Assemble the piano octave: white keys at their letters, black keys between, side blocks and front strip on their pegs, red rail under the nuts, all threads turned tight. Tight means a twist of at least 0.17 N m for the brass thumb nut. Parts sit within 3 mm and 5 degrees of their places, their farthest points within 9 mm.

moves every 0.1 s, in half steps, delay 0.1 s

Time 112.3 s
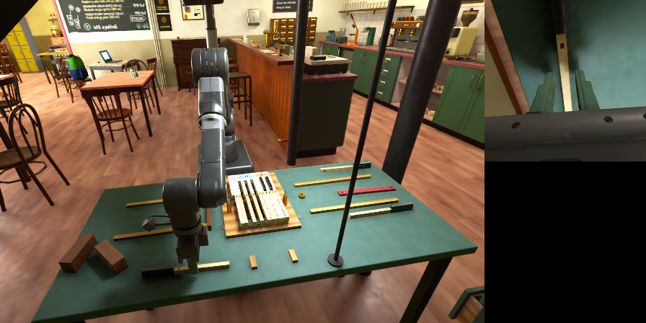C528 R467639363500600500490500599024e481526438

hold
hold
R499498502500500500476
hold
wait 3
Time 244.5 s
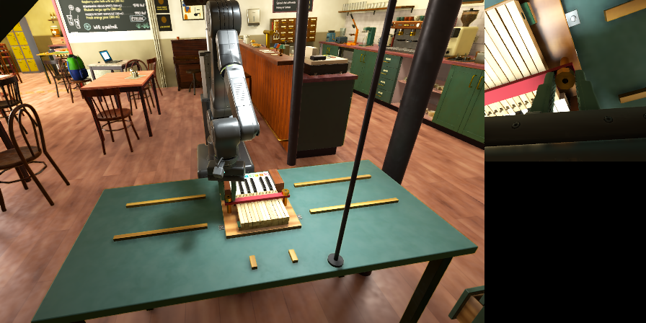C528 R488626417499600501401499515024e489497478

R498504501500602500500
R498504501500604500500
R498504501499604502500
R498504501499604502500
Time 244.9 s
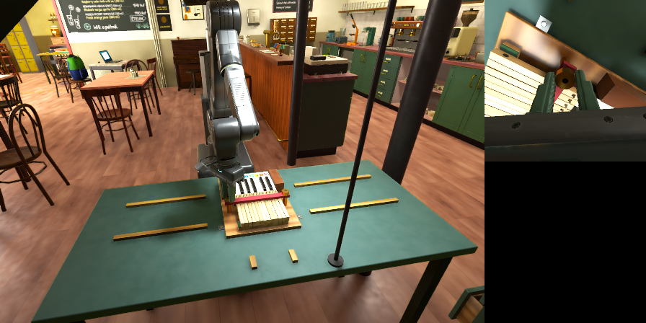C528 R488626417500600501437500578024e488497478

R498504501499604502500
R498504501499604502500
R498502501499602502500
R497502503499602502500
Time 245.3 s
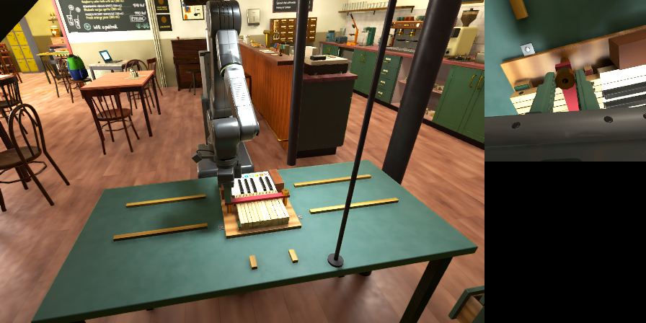C528 R488626417500600500510500599024e488497478

R497502503499604502500
R497502503499604502500
R497502503499604502500
R497502503499604502500
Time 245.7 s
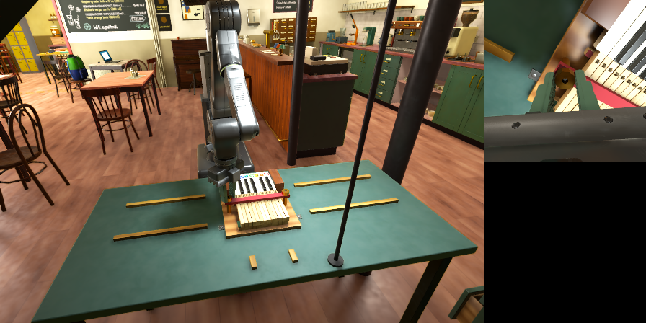C528 R488626417500600500577499564024e488497478

R499502504501604502500
R499502504501604502500
R499502504499602502500
R499502504501602502500
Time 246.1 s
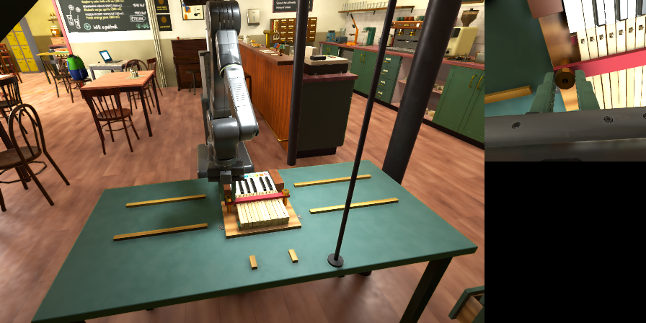C528 R488626417500600500600500492024e488497478

R499502504501604502500
R499502504501604502500
R499502504501604502500
R501502504501604502500
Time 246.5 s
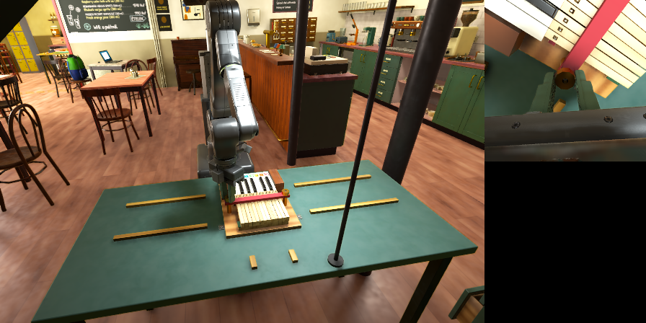C528 R488626417500600500565500424024e488497478

R501502504501602502500
R501502502502602501500
R501502502502604501500
R501502502500604500500
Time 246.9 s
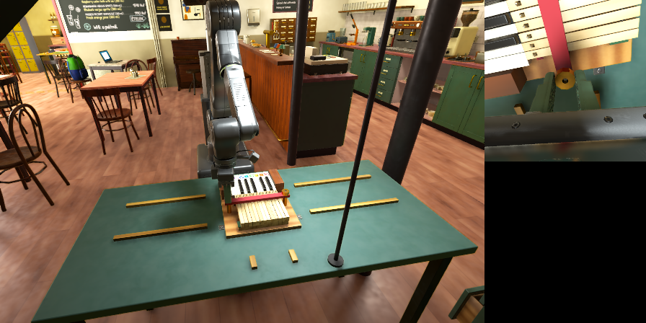C528 R488626417500600500494500400024e488497478

R501502502500604500500
R499502502500600500500
R499502502500584500500
R499502502500562500510
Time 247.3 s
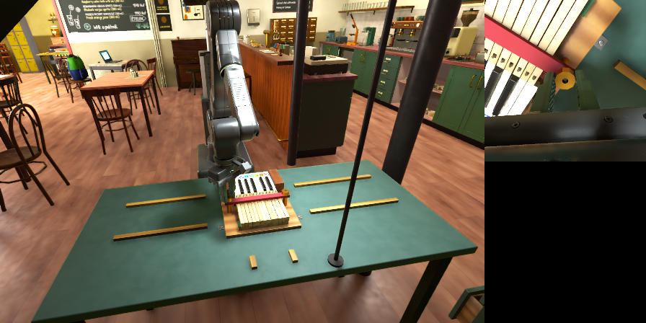C528 R488626417500600500426500432024e488497478

R499502502500534500508
R500502500500512500500
hold
hold
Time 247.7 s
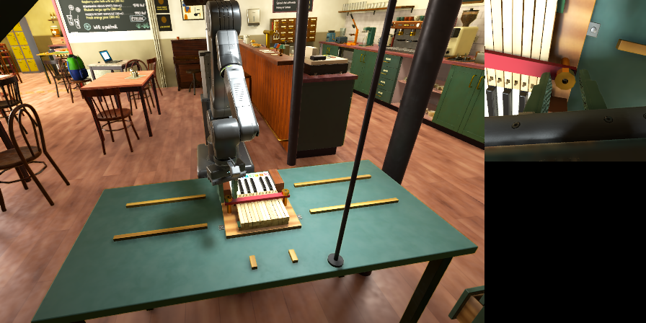C528 R488626417500600500410500457034e488498477

hold
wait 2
R499498502500474500500
R499498502500444500500
R499500502500420500500
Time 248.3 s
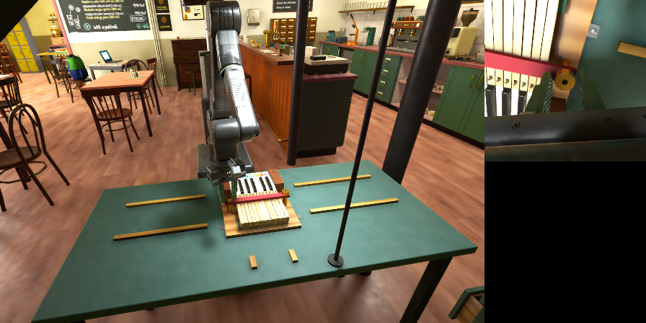C528 R488626417500600500414500450032e488497477

R499500502500404500500
R499498502500398500500
R499498502500398500500
R499500502502398501500
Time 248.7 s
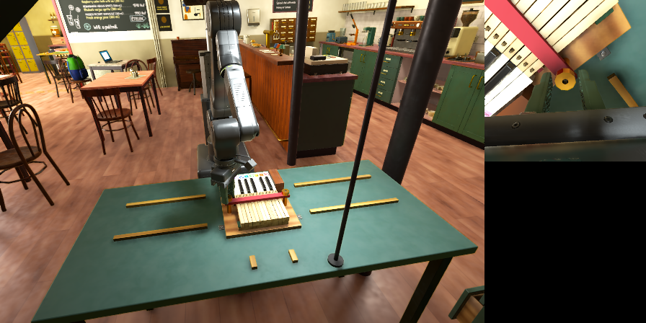C528 R488626417500600500456500410032e488497478

R500500500502398501500
R500498500501398498500
R499498502501396498500
R499500502500396500500
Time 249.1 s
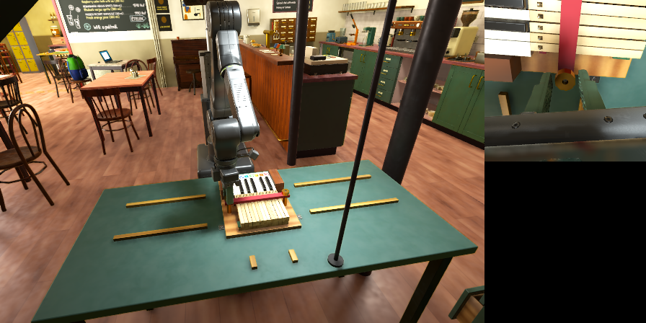C528 R488626417500600500540501408032e489498477

R501500502500398500500
R499498502500398500500
R499498502500398500500
R499500502502398501500
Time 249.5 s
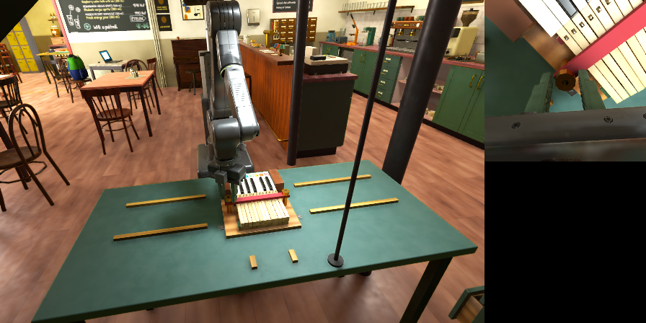C528 R488626417499600500593501464032e489497478

R500500500502396501500
R500498500501396498500
R499498502501398498500
R499498502500398500500
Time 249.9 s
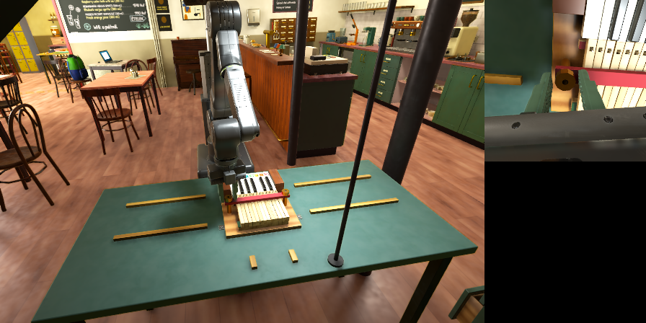C528 R488626417500600501592500540032e489498477

R499500502500398500500
R499500502500398500500
R499500502500396500500
R499498502500396500500
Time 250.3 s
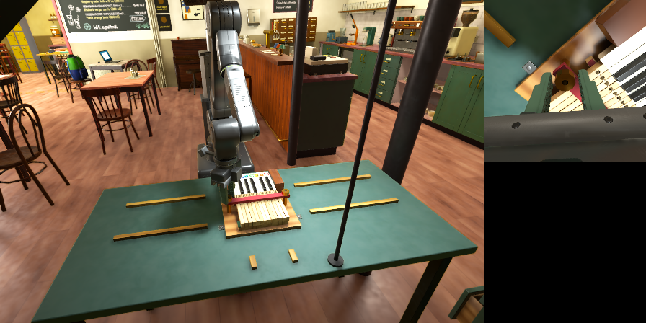C528 R488626417500600500537500593032e489498477

R499498502500398500500
R500498500500398500500
R500500500501398498500
R499500502501398498500
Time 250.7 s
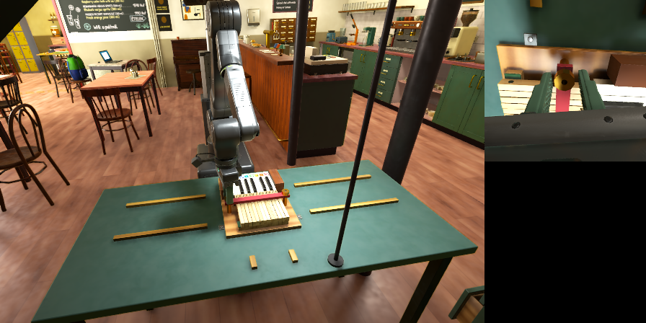C528 R488626417499600500461500592032e489497478

R499498502500396500500
R499498502500396500500
R499500502500400500500
R499500502500418500500
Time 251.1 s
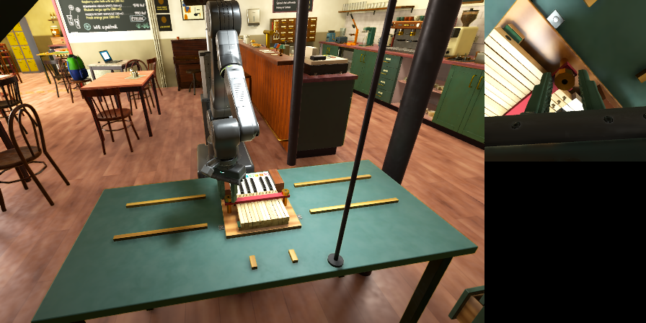C528 R488626417500600500407500537032e489497477

R499498502500440500500
R500498500500468500500
R500498500500490500500
hold
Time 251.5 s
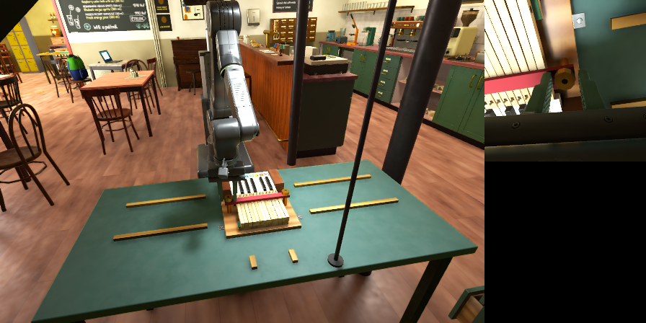C528 R488626417499600500400499492032e489498477

R499500502500500500493
hold
hold
R499500502500500500493
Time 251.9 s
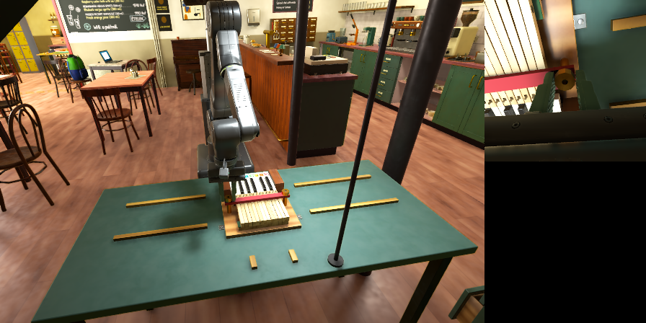C528 R488626417499600500400499491025e489498477

hold
hold
hold
R499500502500500500493
R499500502500500500504
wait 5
R499500502500528500500
R499500502500558500500
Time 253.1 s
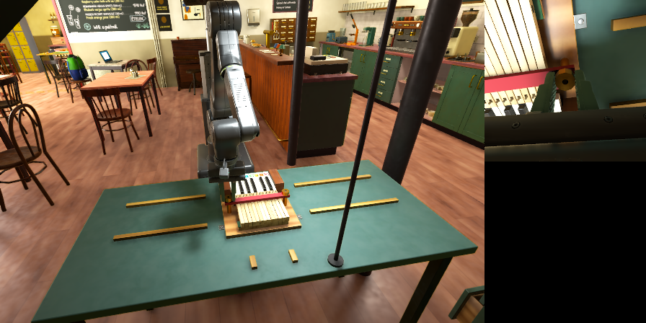C528 R488626417499600500400499494023e489498477

R499500502500580500500
R499500502500594500500
R499500502499602502500
R499500502499602502500
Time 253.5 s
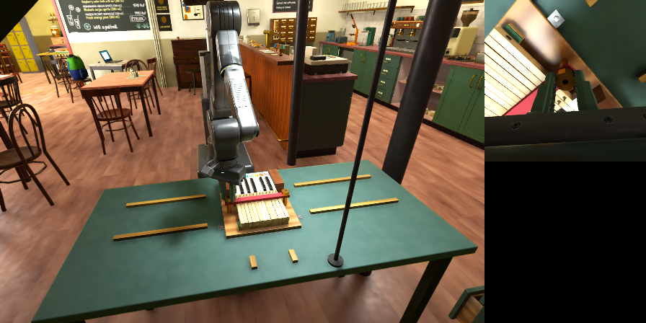C528 R488626417500600501411500546023e489498477

R499500502499602502500
R499500502499604502500
R498500501499604502500
R498500501499602502500
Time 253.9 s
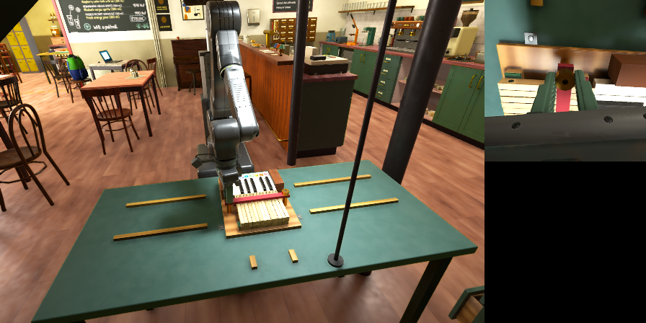C528 R488626417500600501479499598023e488498477

R498500501499602502500
R499500502499602502500
R499500502499602502500
R499500504501604502500
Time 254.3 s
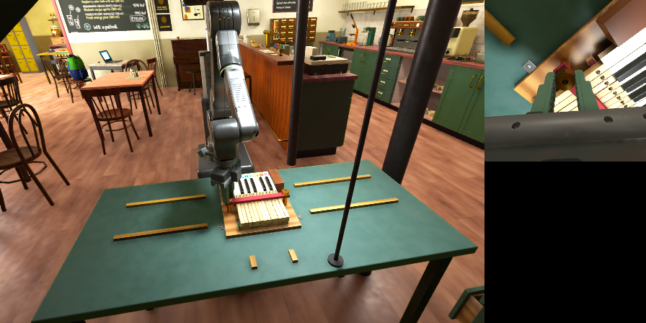C528 R488626417501600500554500584023e488498477

R499500504501604502500
R499500504501602502500
R499500504501602502500
R499498504501604502500
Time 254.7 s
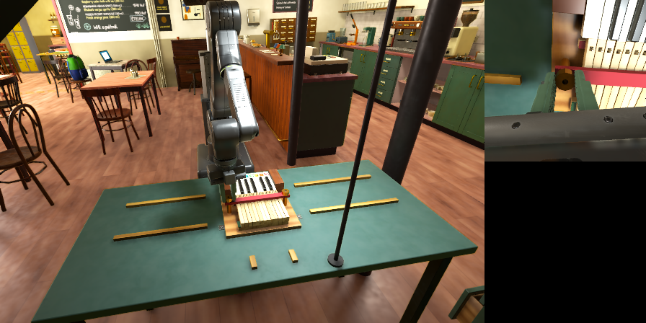C528 R488626417500600500598500522023e488498477

R499498504501604502500
R499498504501602502500
R499498504501602502500
R499498504501602502500
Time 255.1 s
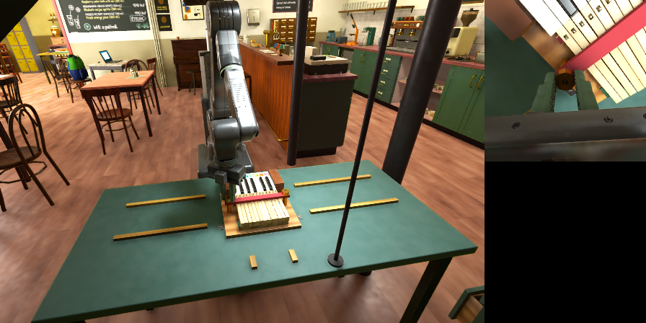C528 R488626417500600500585500447023e488497478

R499498504502602501500
R499498502502604501500
R499498502502604501500
R499498502502602501500
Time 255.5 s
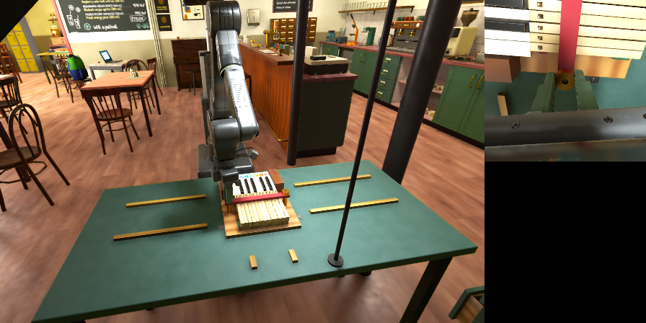C528 R488626417500600500522500403023e488498477

R499498502502602501500
R499498502502604501500
R499498502500604500500
R499498502500600500500
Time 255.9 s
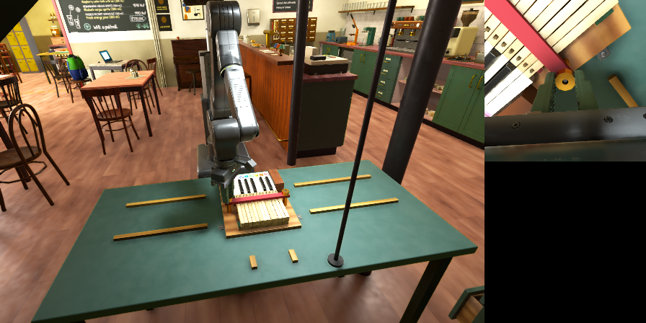C528 R488626417500600500447500415023e489498477

R499498502500582500500
R499498502500560500510
R499498502500534500500
hold
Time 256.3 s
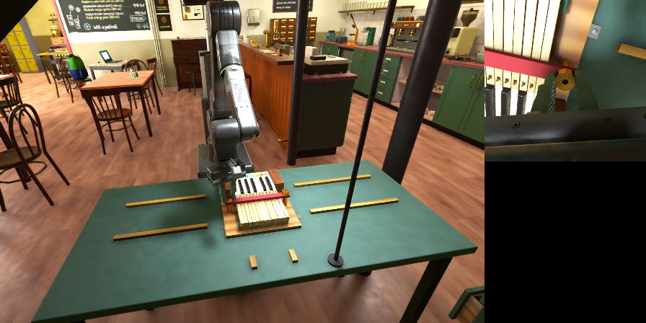C528 R488626417500600500410500456023e489498477

hold
hold
hold
hold
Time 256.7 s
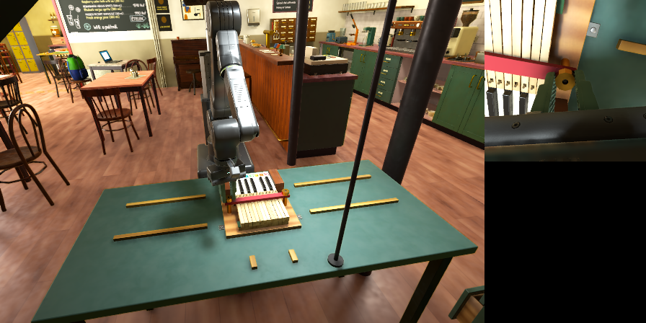C528 R488626417500600500409500458024e489498477

hold
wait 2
R499500502500472500500
R499500502500442500500
R499498502500420500500
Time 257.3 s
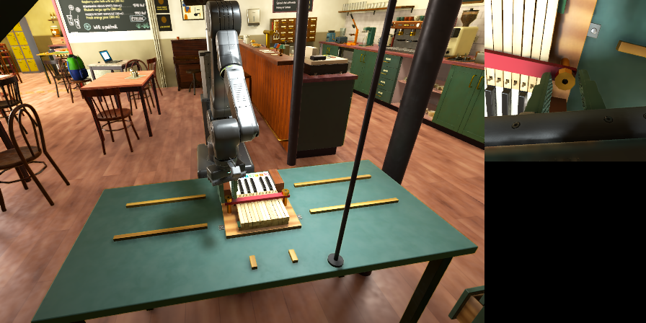C528 R488626417500600500413500450033e489498477

R500498500500406500500
R500498500500400500500
R499500502502398501500
R499500502502396501500
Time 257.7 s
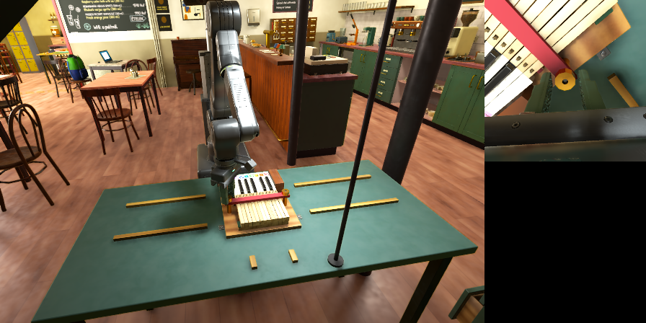C528 R488626417500600500464500407033e489498477

R499498502501396498500
R499498502501398498500
R499498502500398500500
R501500502500396500500
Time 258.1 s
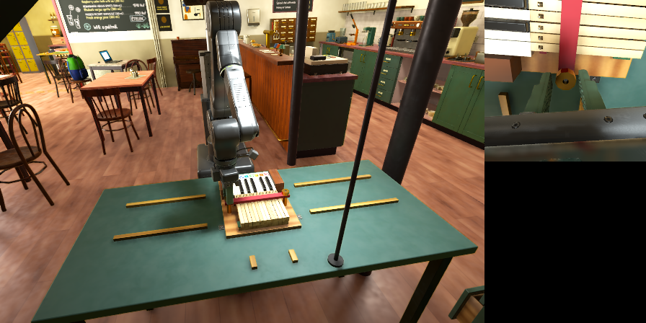C528 R488626417500600500540501408033e488498477

R499500502500396500500
R500498500500398500500
R500498500500398500500
R499498502500398500500
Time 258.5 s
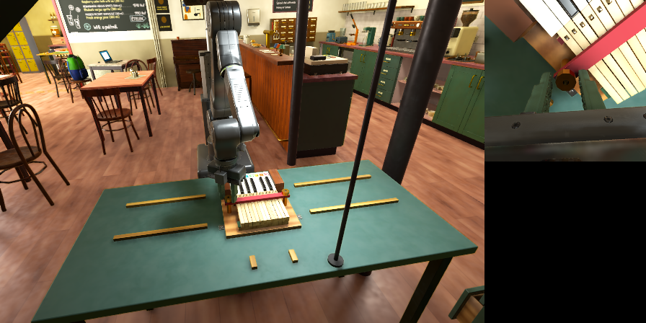C528 R488626417499600500593501464033e489498477

R499500502502398501500
R499500502502396501500
R499500502501396498500
R499498502501398498500
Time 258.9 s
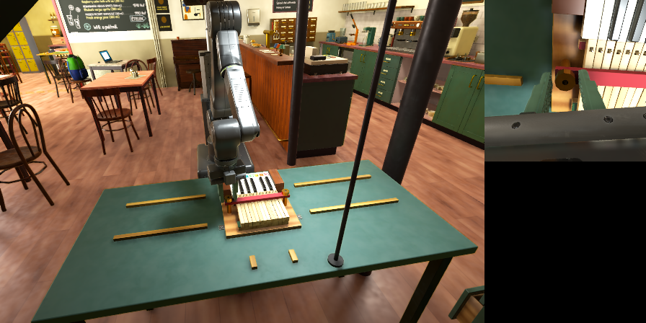C528 R488626417499600500595501530033e489498477

R500498500500398500500
R500498500500396500500
R499500502500396500500
R499500502500398500500
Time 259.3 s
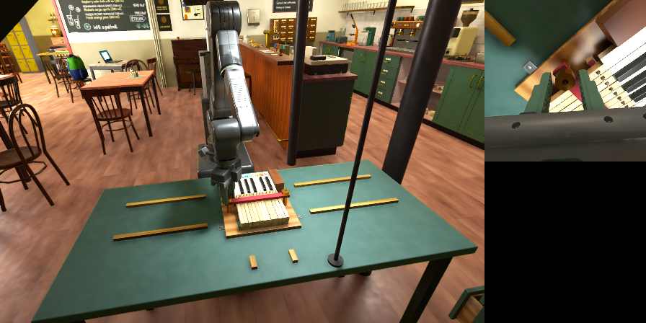C528 R488626417500600500537500593033e489498477

R499498502500398500500
R499498502500398500500
R499498502500396500500
R499500502501396498500
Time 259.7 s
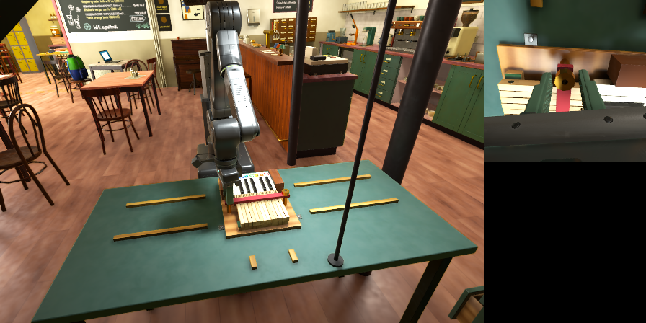C528 R488626417499600500461500592033e489498477

R500500500501398498500
R500498500500398500500
R499498502500400500500
R499500502500416500500
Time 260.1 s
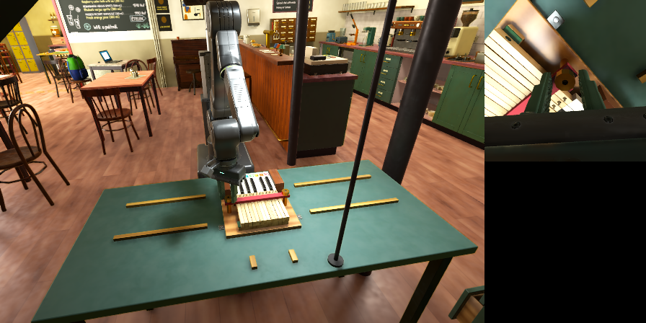C528 R488626417500600500411500546033e489498477

R499500502500440500500
R499498502500468500500
R499498502
R499498502500498500500
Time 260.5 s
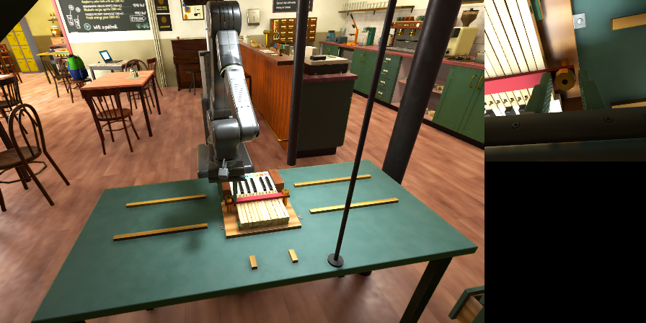C528 R488626417499600500400499491033e489498477

R499500502500500500493
hold
hold
R500500500500500500493
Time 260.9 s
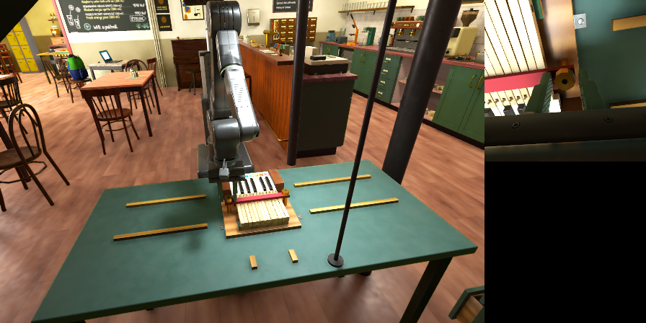C528 R488626417499600500400499491026e489498477

hold
hold
hold
R500500500500500500493
R500500500500500500504
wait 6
R499500502500528500500
R499500502500558500500
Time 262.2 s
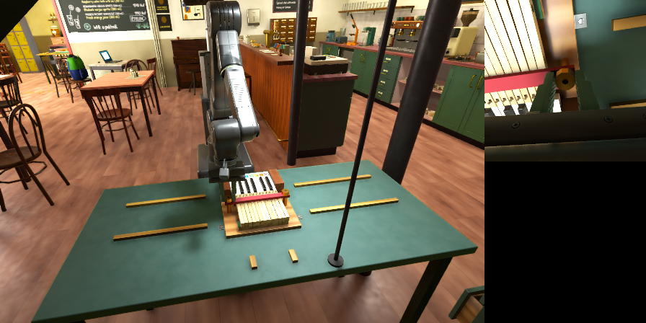C528 R488626417499600501400500491024e489498477

R499500502500580500500
R499500502499594502500
R498500501499600502500
R498500501499602502500
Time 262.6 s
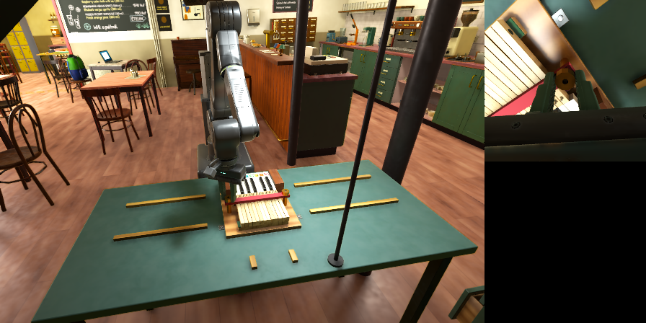C528 R488626417500600501411499546024e489498477

R498500501499604502500
R498500501499604502500
R498500501499602502500
R498500501499602502500
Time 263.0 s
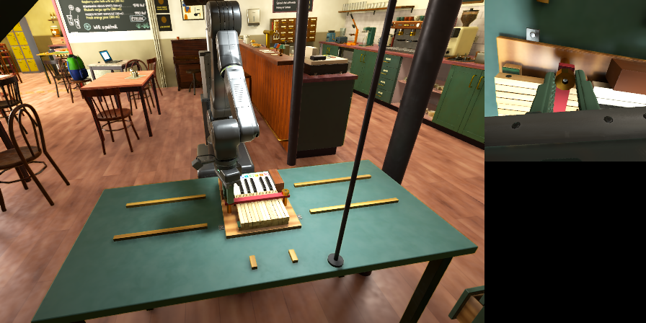C528 R488626417500600501469499595024e489498477

R498498501499604502500
R497498503499604502500
R497498503499602502500
R497498503501602502500
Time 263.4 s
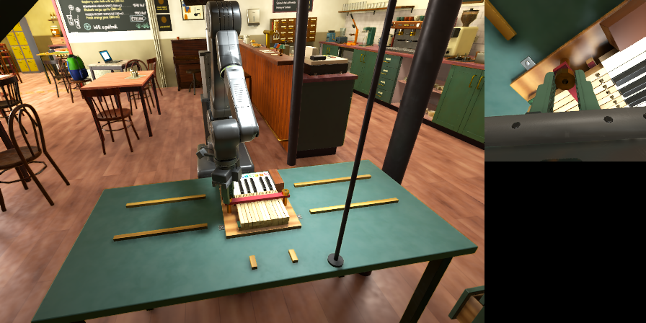C528 R488627417501600500545500589024e488498477

R497498503501602502500
R499498504501602502500
R499498504501604502500
R499498504501604502500
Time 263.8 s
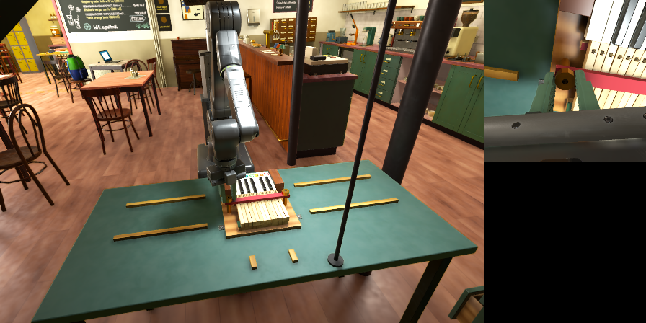C528 R488627417501600500595499532024e488498477

R499498504501602502500
R499498504501602502500
R499498504501602502500
R499498504501604502500
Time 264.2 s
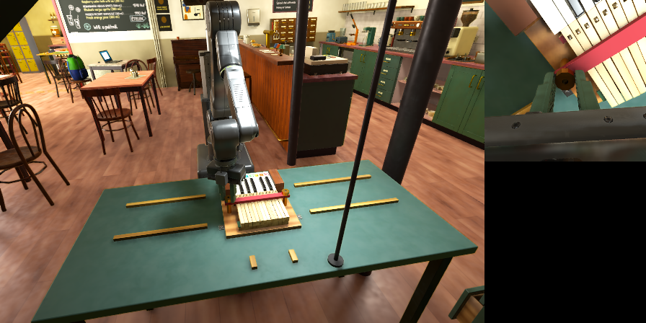C528 R488627417501600500593500464024e488498477

R499498504501604502500
R499498504501602502500
R501498504501602502500
R501498502501604502500
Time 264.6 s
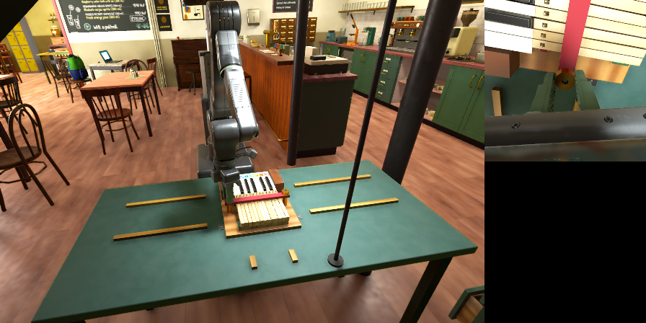C528 R488627417500600500532500405024e488498477

R501498502502604501500
R501498502500602500500
R501498502500602500500
R499498502500600500500
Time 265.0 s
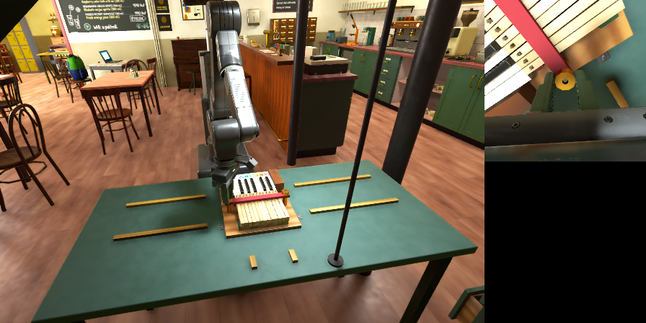C528 R488627417500600500465500407024e489498477

R499498502500584500500
R499498502500560500510
R499498502500532500508
R499498502500512500500
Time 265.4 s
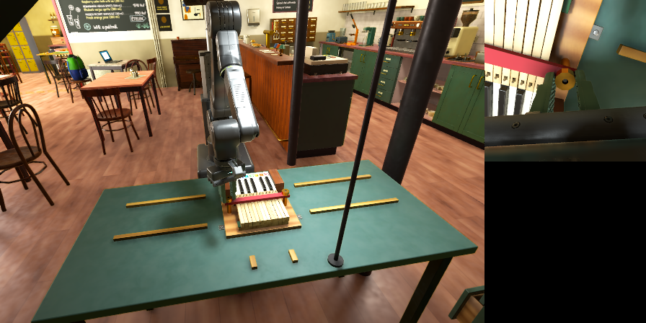C528 R488627417500600500412500453024e489498477

hold
hold
hold
hold
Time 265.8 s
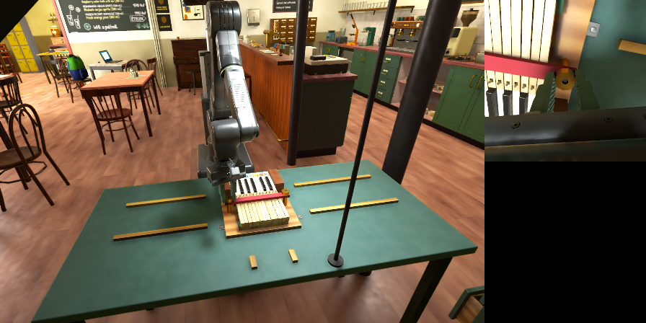C528 R488627417500600500409500458024e489498477

hold
R500498500
hold
hold
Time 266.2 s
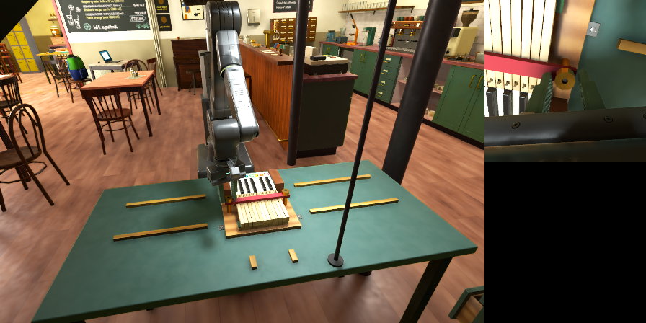C528 R488626417500600500409500458032e489498477

hold
R499500502500472500500
R499500502500442500500
R499498502500420500500
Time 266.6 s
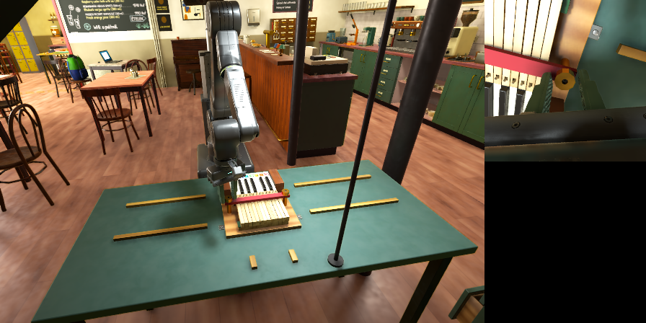C528 R488627417500600500413500450032e489498477

R499498502500406500500
R499498502500398500500
R500500500500396500500
R500500500501398498500
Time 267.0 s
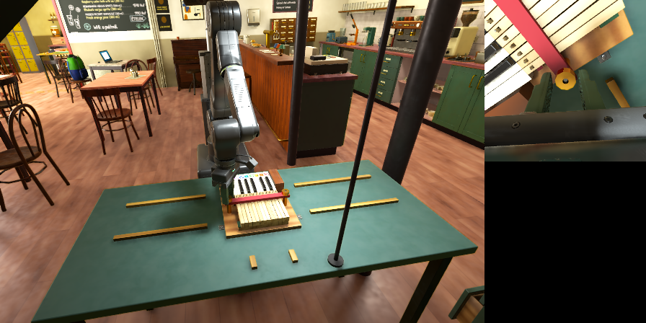C528 R488626417499600500474500404032e489498477

R499498502501398498500
R499498502500398500500
R501498502500396500500
R501500502502396501500
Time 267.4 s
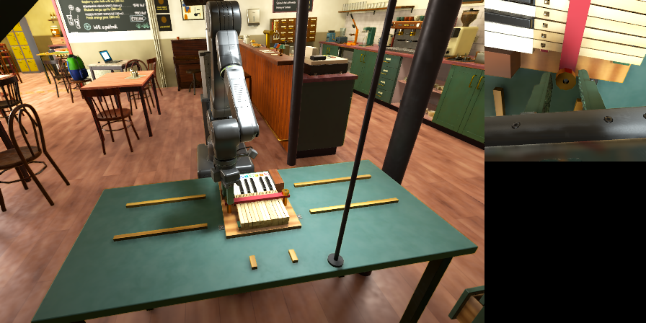C528 R488626417500600500549500413032e489498477

R499500502500398500500
R500498500500398500500
R499498502500398500500
R499498502501396498500
